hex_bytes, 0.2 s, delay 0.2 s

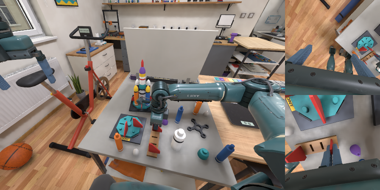R 65 443 321, 0 100 0, 22 0 97, 4. L -345 171 284, 0 100 0, 95 0 30, 110. Base. Camera 495, 0 62 79, 100 0 0

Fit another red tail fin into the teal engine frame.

8388176788027FE6C6FF9800800800800800800000800800800
